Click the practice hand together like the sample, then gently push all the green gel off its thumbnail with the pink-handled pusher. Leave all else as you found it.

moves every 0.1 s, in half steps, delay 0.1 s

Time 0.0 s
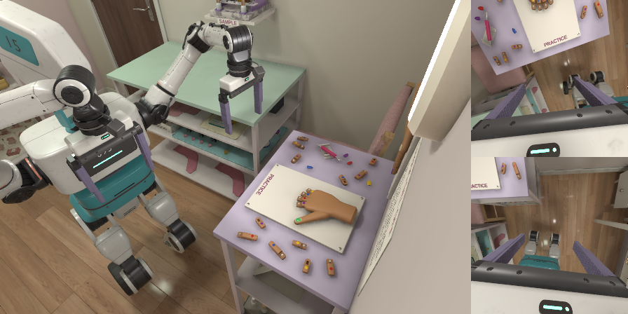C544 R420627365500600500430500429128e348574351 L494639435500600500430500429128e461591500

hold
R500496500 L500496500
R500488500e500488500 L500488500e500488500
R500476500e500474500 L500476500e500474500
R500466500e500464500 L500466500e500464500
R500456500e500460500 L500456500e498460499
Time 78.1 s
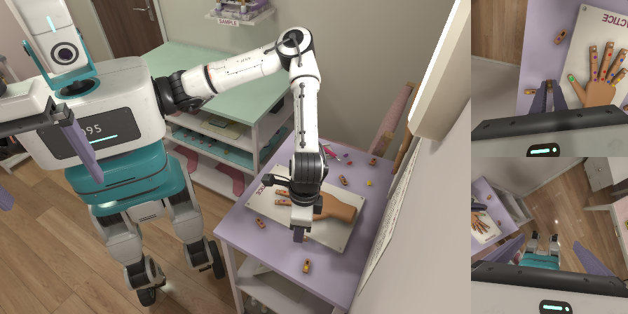C544 R419583323500600500406500467128e348531342 L527674352500600499516501599015e530574420

L511448554502426501500
L511470546503444500500
L509480542503454500500e496526544
L509482542503456500500e489492538
L510484550503448500500e476450537
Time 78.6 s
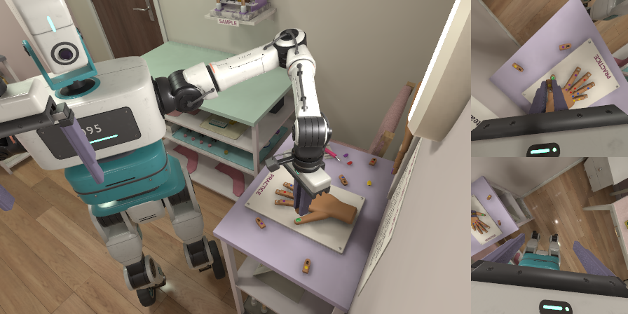C544 R419583323500600500406500467128e348531342 L530661365500600499454501589015e529582439

L515486566501432498500e461424546
L517490578500422500500e450420549
L518502589502412501500e446426548
L519516595502404501500e446436541
L518536592502400501500e457452526
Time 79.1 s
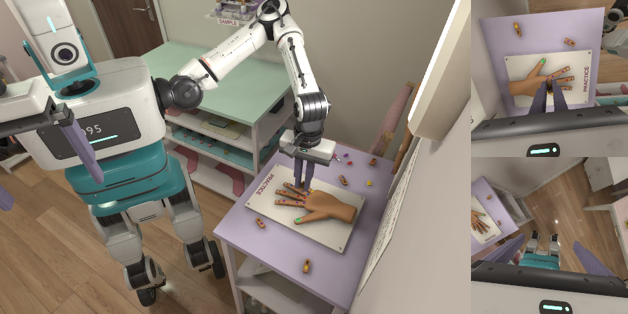C544 R419583323500600500405500467128e348531342 L534659383500600499409500542015e518564452

L516552582502402501500
L513558561500414500500
L509556539501430498500
L504546520501450498500
L501530508500468500500
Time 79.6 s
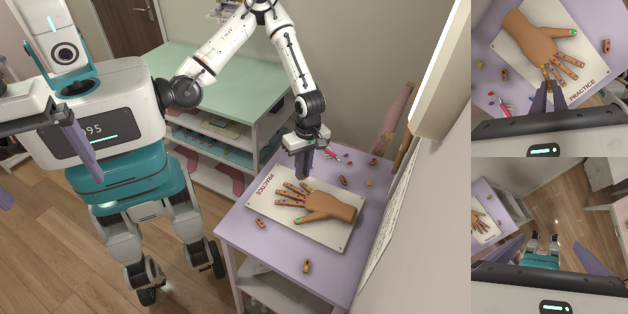C544 R419583323500600500406500467128e348531342 L538672402500600500409500460015e512556455

L500514503500484500500
hold
hold
hold
L500508500
L500516500
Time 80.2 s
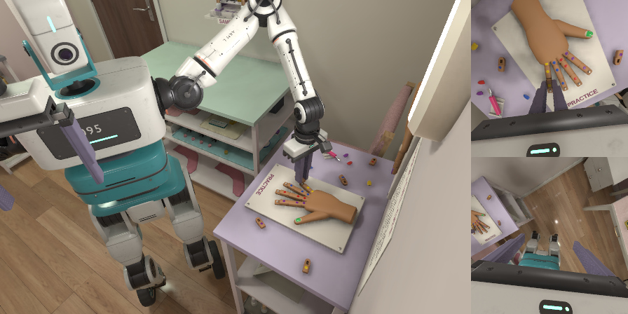C544 R419583323500600500405500467128e348531342 L538676403500600500416500446015e514557453

L500516500
L501510498
L500508500
L500508500
L500506500
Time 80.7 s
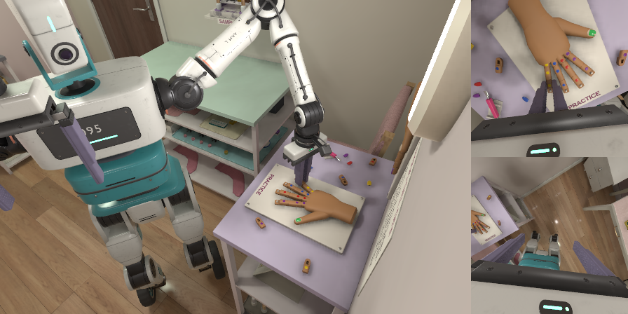C544 R419583323500600500405500467128e348531342 L538679403500600500416500446015e515559452

hold
hold
L500502500502502501510
L500502500502502501504
L500502500500500500500
hold
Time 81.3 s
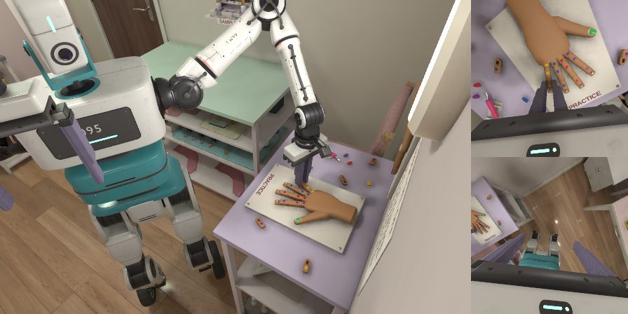C544 R419583323500600500405500467128e348531342 L538680403500600500415500447015e516560452

hold
hold
L500492500
L500480500
L500480500
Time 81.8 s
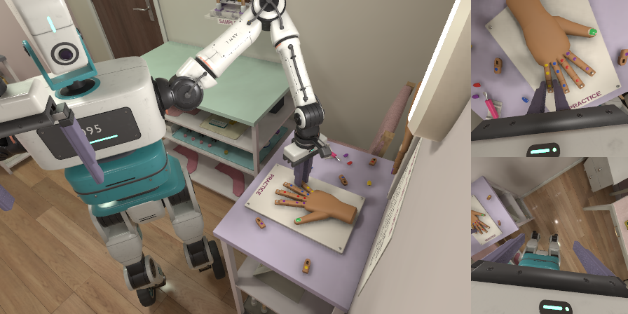C544 R419583323500600500405500467128e348531342 L538680403500600500415500447019e516559452

L500494497
hold
hold
hold
L500500500500502500481
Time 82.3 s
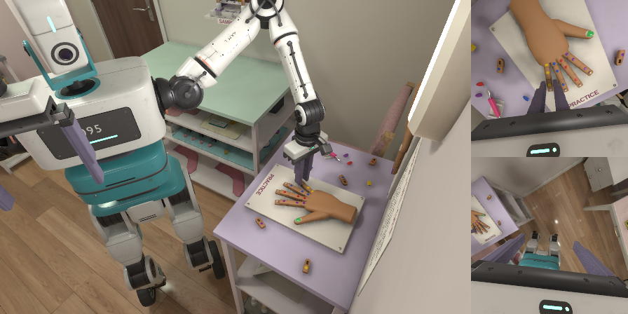C544 R419583323500600500406500467128e348531342 L538677403500600500415500447019e515558452

hold
L500500500500500500500
hold
hold
hold
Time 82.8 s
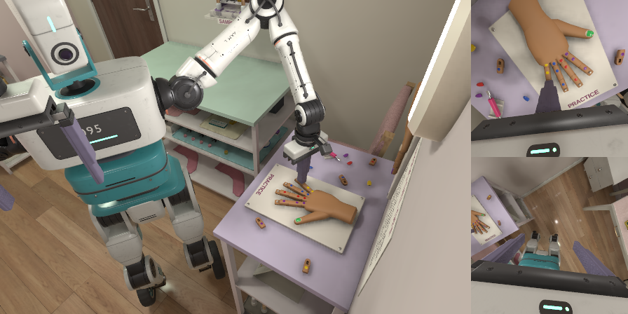C544 R419583323500600500405500467128e348531342 L538677403500600500415500447000e515558452

L500506500
L500514500
L500522500
L500526500
L502532501
hold
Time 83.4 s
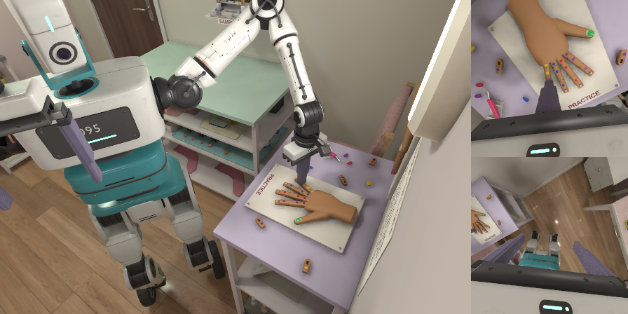C544 R418583323500600500406500467128e348531342 L538679403501600500415501447000e516559452

hold
hold
L502514501
L502498501
L502486501
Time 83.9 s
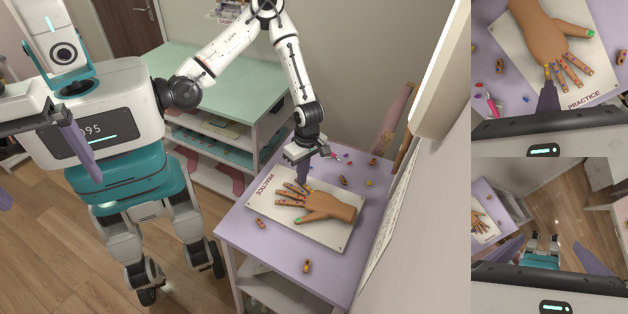C544 R418583323500600500405500467128e348531342 L538679403500600500415500447000e515559452

L495476496500500500527
L474478475e496484489
L454488452500502500500
L431496430500504500500
L414500413500506500500
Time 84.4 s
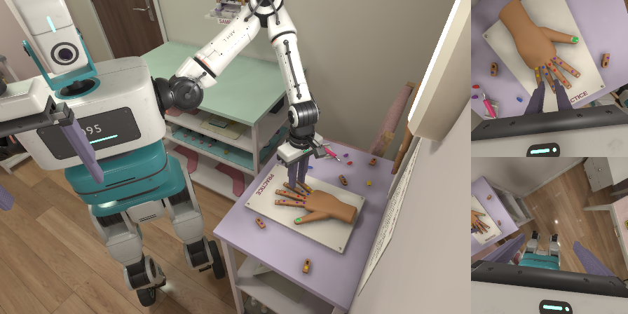C544 R419583323500600500406500467128e348531342 L531674396500600500415500448027e515557450

L411506410500506500500
L414512416500504500500
L432512431499504502500e549590468
L455510451e535584480
L467508461e524562478
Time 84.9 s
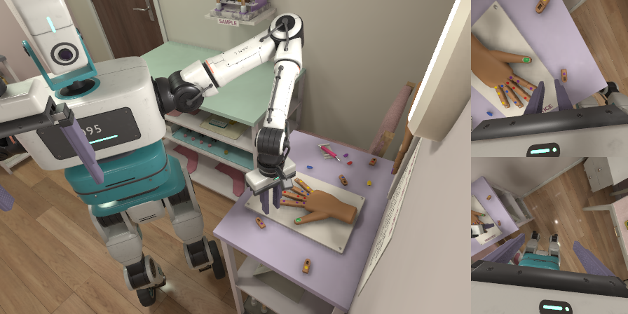C544 R419583323500600500405500467128e348531342 L510676375500600501412501452027e527572439

L469510466497502500500e513520461
L474512469e505490451
L478512476e502484457
L488506487
hold
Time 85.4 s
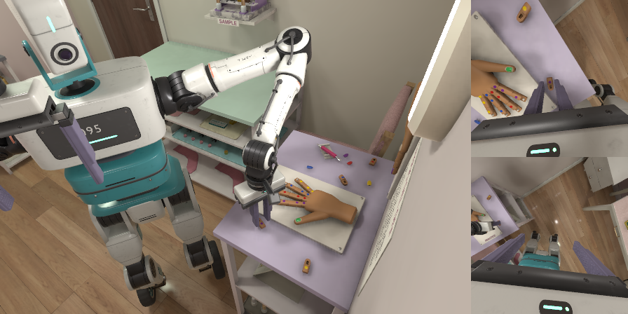C544 R419583323500600500406500467128e348531342 L503679367500600501412500453027e530577427

hold
hold
L502512501
L502522501
L502520501
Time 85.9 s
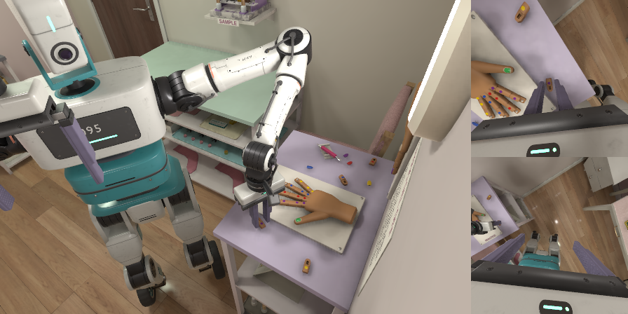C544 R419583323500600500405500467128e348531342 L503681367500600500412500453027e530577428

L500512500500500500473
hold
L500502500
hold
hold
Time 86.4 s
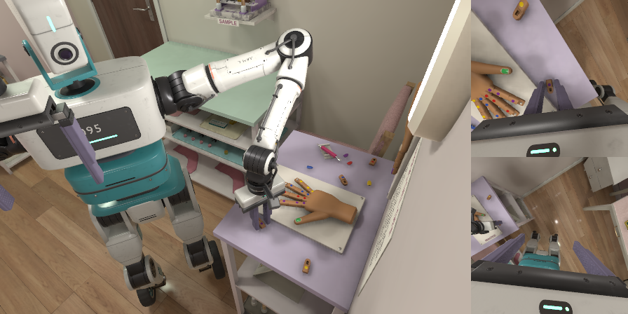C544 R419583323500600500405500467128e348531342 L503683367500600500412500453018e530577426

hold
L500498500
L500486500
L500472503500496500500
L510466513500478500500
L516466524500462500500e494516556
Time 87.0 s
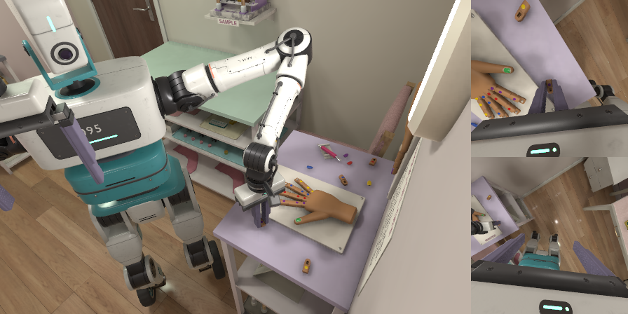C544 R419583323500600500405500467128e348531342 L503680367500600500412500452016e530578428

L521474531500454500500e487484546
L526480538501448498500e475440532
L530484542501446498500e468426528
L532490546500446500500
L533502547500444500500
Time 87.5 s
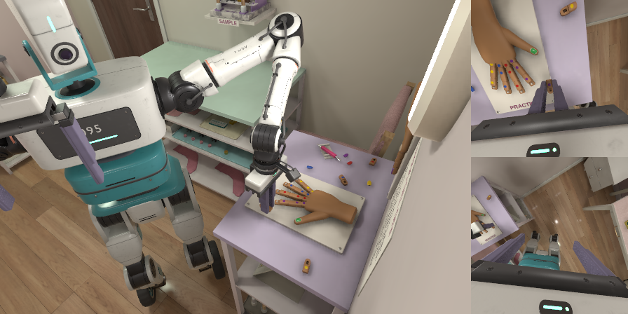C544 R419583323500600500405500467128e348531342 L509673376500600500441500419016e525570440

L529512543502448501500
L518516528502462501500
L511512515501476498500
hold
L502502501500498500500
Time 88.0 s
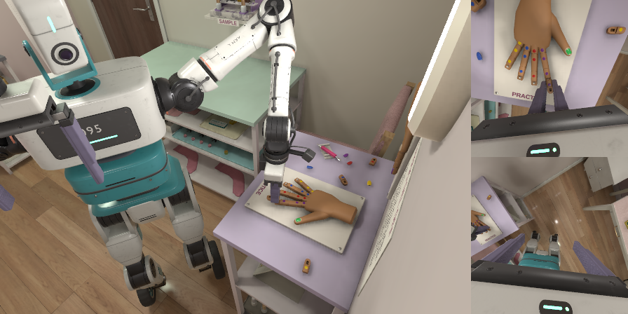C544 R419583323500600500405500467128e348531342 L515676385500600500479500402016e520562445

hold
hold
L497508500
L494516500
L497516500
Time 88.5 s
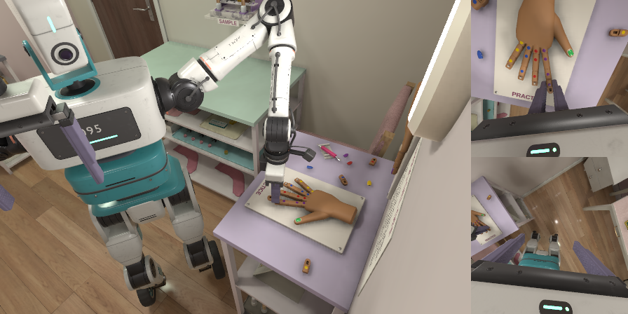C544 R419583323500600500406500467128e348531342 L515677385500600500480500402016e521562444

L501512498
L501510498
L500508500
L500506500
hold
